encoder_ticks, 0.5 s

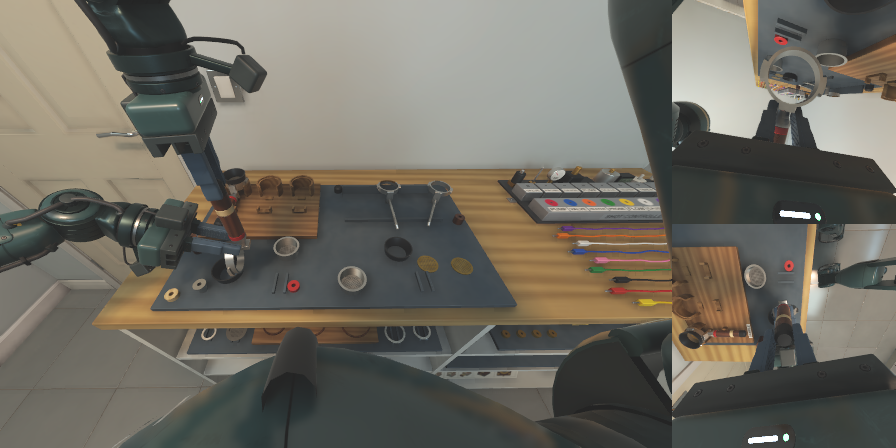R joints 140 -12 -118 71 -31 78 149, 395 120 277, 3 1 -100, -100 -9 -3, 25. L joints 84 70 -95 114 -34 46 103, 400 132 149, 0 -90 -43, 100 0 0, 20. Torso joints 385. Base. Camera 110 -12 457, 71 -10 -70, -14 -99 0
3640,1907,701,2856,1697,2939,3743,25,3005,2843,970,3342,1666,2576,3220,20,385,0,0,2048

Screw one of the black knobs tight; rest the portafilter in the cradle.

3673,1886,653,2856,1759,2920,3982,0,3006,2844,972,3345,1666,2575,3220,0,385,0,0,2048
